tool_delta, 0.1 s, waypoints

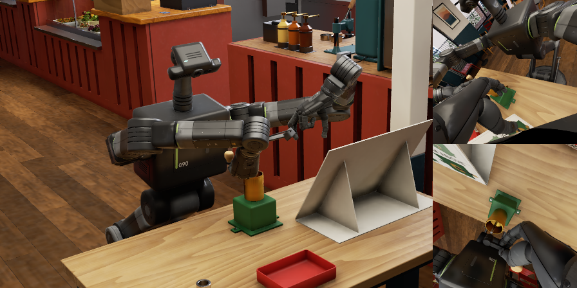R 32 675 1798, -29 15 94, 4 99 -14, 0, tips 15 42 123, 23 56 125, 6 56 125, -10 43 55, -22 42 51. L 244 654 1924, 0 100 0, 100 0 -5, 69, tips 15 -5 125, 23 -89 126, 6 -89 125, -10 -40 66, -21 -39 60. Base. Camera 1736, -2 33 94, 100 6 0

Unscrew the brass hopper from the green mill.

R483496494499500500500t504531482i497480490m499481489r500500500l500500500 L500501500500500498501t500501500i500500500m500500500r500500500l500500500 B500500500
